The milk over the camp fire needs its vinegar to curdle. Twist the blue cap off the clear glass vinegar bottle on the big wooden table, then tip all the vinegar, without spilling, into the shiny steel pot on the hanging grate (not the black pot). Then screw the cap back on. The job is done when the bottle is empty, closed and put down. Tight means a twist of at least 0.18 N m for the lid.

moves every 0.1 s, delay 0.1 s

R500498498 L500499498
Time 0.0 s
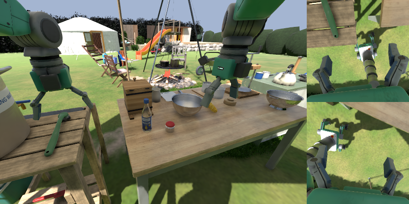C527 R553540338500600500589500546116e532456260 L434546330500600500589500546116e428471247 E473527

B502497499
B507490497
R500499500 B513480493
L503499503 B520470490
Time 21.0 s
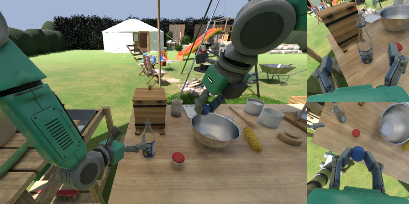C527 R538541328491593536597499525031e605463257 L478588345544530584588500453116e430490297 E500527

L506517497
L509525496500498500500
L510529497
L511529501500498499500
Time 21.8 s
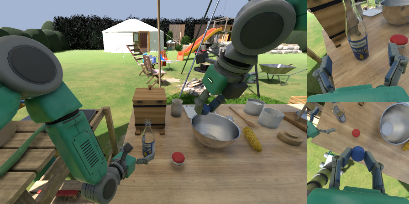C527 R538541328491593536597499525031e605463257 L487608351541529586590500457116e440511306 E500527

L512509525
L511507524
L510505521
L509503518
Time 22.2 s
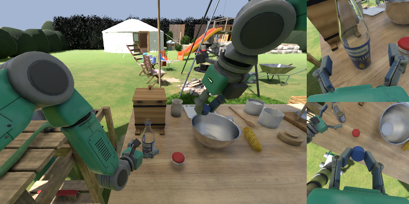C527 R538541328491593536597499525031e605463257 L492612362541529586590500457116e442516307 E500527

L507502515500500500460
L505501512500500500460
L503499508500500500460
L501499503500500500460
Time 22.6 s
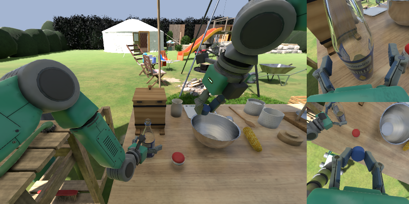C527 R538541328491593536597499525031e605463257 L495613368541529586590500457097e444518308 E500527

L500499501500500500460
L499499499500500500460
L499498499500500500490
L499498499500500500490
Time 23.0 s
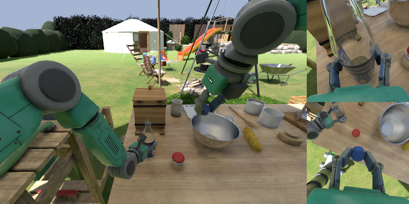C527 R538541328491593536597499525031e605463257 L495613368541529586590500457064e444518308 E500527

L499498499500500500490
hold
hold
hold
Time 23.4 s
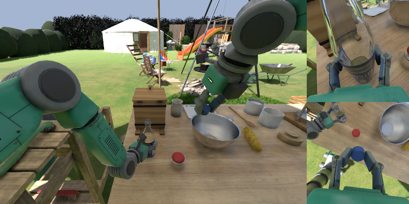C527 R538541328491593536597499525031e605463257 L495613368541529586590500457064e444518308 E500527

hold
hold
hold
hold
L497498498
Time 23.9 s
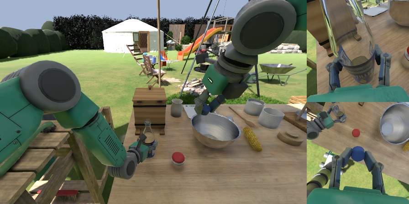C527 R538541328491593536597499525031e605463257 L495613368541529586590500457064e444518308 E500527

hold
L497498499
hold
hold
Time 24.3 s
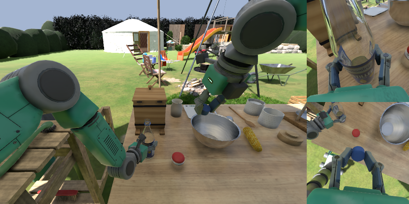C527 R538541328491593536597499525031e605463257 L494613368541529586590500457064e443518308 E500527

R499498498500501500500
R501497497501505500500 L499495499
R503496495502509500500 L499491499
R505495492502512501500e497496493 L499483499
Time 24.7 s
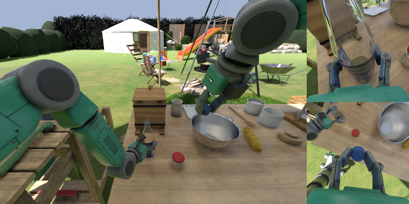C527 R539540327494592538599499516031e603461254 L494612368541530586590500457064e443517307 E500527

R506495491502514501500e502499497 L499478498
R505495493502512500500e502501500 L497475495
R503496495502509500500e501501501 L494474491
L489475486
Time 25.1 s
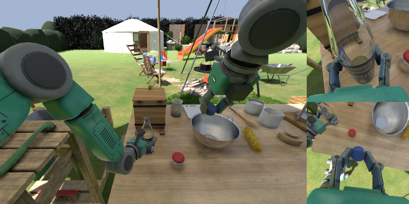C527 R541539324500591541600500500031e604461252 L492602365541530586590500457064e442508305 E500527

L486477482500501500500
L483480479
L481481477500501499500
L481482475500502499500
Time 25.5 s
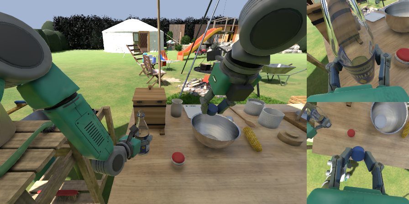C527 R541539324500591541600500501031e604461253 L486595358542530586590500456064e436499301 E500527

L480482475
L480482475501501500500
L481482475501501500500
L482483477500501500500
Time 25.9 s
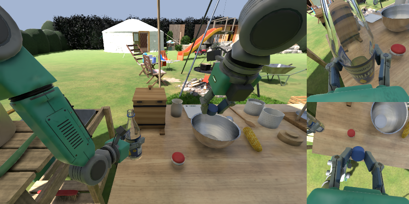C527 R541539324500591541600500501031e604461253 L478588347544530585589500454064e430491297 E500527

L484485479500501500500
L487488484
L491491489
L495494494
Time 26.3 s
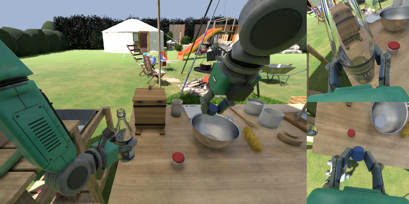C527 R541539325500591541600500501031e605461253 L473584341545530584588500453064e426486294 E500527

hold
hold
hold
hold
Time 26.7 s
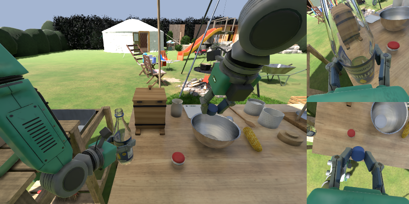C527 R541539325500591541600500501031e605461253 L472583340545530584588500453064e425485294 E500527

hold
R498499498
L500498499
hold
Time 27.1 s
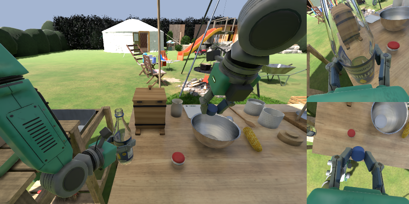C527 R541539324500591541600500501031e604461253 L473583340545530584588500453064e425485294 E500527

R499498499 L500498498
L500498498
hold
B497501500
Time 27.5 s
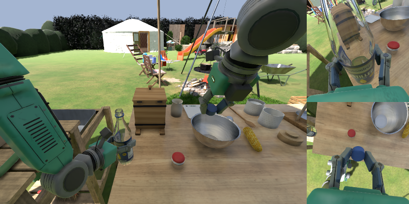C527 R541539325500591541600500501031e604461253 L473584340545530584588500453064e425486294 E500527

B490502500
B481503500
B472505501
B465507501
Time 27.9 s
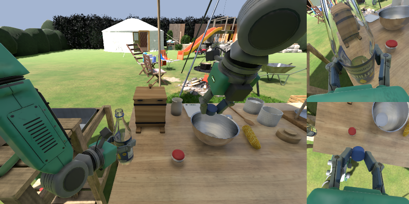C527 R541539324500591541600500501031e604461252 L473584340545530584588500453064e425485293 E500527

B458509501
B451510501
B444510502
B440511502
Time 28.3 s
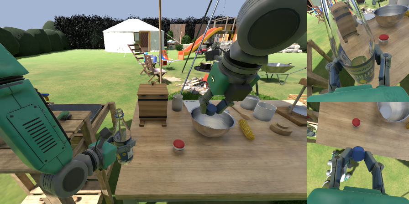C527 R541539324500591541600500501031e604461256 L472584340545530584588500453064e426486297 E500527

B436512502
B433513502
B431513502
B431513502
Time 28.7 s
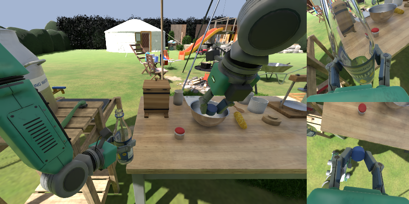C527 R541539324500591541600500501031e604461253 L473583340545530584588500453064e425486294 E500527

B431513502
B432513502
B434513501
B438512501
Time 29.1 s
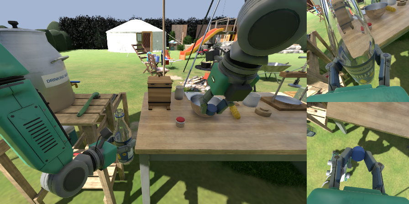C527 R541539325500591541600500501031e604461253 L473583340545530584588500453064e425486294 E500527

B443511502
B448510502
B455509501
B461508501
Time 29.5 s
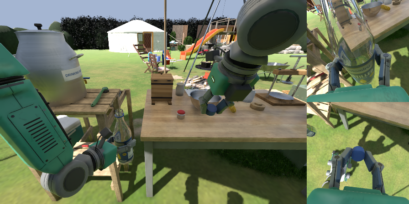C527 R541539325500591541600500501031e605461256 L473583340545530584588500453064e426486297 E500527

B469506501
B477504501
B485503500
hold
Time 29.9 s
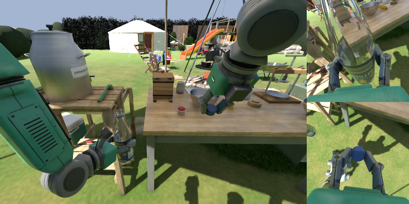C527 R541539325500591541600500501031e604461254 L473583340545530584588500453064e426486295 E500527

B500502501
B504506505
L500498499500501500500 B507512508
B509518511
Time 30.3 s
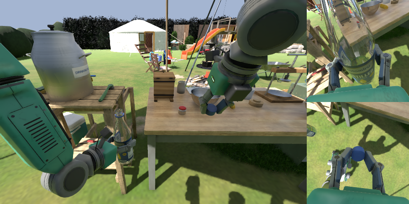C527 R541539325499591541600501501031e603461252 L472583340545530584588500453064e425486294 E500527

B511523514
B513528518
B516532521
B518536523
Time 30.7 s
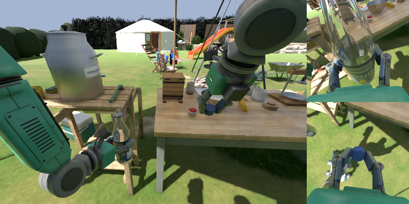C527 R540539325500591541600500501031e601461254 L471583340545530584588500453064e423486294 E500527

B520540526
B522544529
B524548532
B525552534
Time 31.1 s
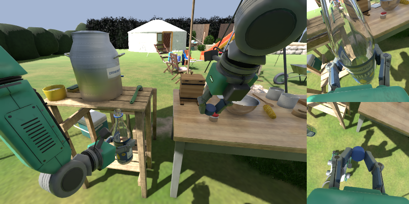C527 R540539325500591541600500501031e602461253 L472583340545530584588500453064e423486294 E500527

B526556536
B528559537
B529561539
B530562541
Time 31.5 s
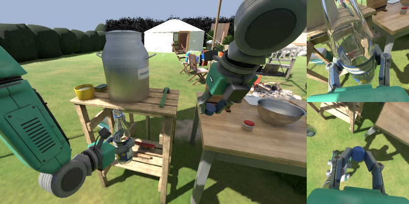C527 R540539325500591541600500501031e602461253 L472583340545530584588500453064e423486294 E500527

B531564542
B531566542
B531567543
B532567544
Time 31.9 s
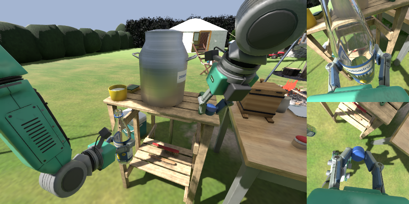C527 R540539325500591541600500501031e607461249 L472583340545530584588500453064e429486293 E500527

B532567544
B532567543
B531567543
B531565542
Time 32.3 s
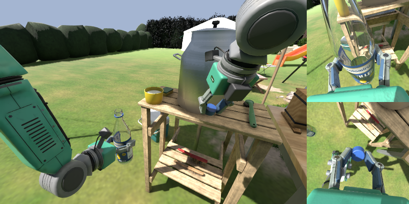C527 R541539324500591541600500501031e603461253 L472584340545530584588500453064e424486293 E500527

B530563541
B529561540
B528560538
B527557537
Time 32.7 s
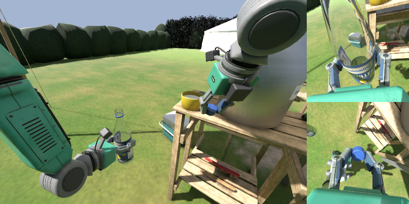C527 R541539324500591541600500501031e604461253 L473584340545530584588500453064e425486294 E500527

B525553535
B524550532
B523546530
B521542528
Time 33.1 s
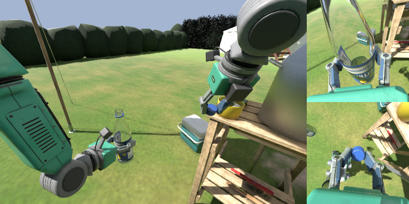C527 R541539324500591541600500500031e607461250 L473584340545530584588500452064e429486293 E500527

B518538525
B516534522
B515529519
B513524516
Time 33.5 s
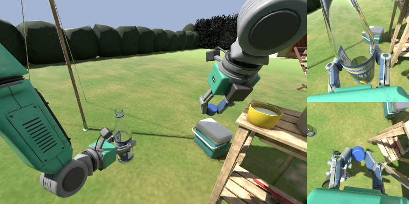C527 R541539324500591541600500501031e605461253 L473584340545530584588500452064e426486294 E500527

B510519512
B507514509
B504509506
hold
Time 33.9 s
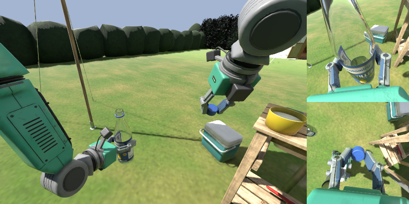C527 R542539324500591541600500501031e606461252 L473584340545530584588500452064e427486294 E500527

hold
hold
hold
hold
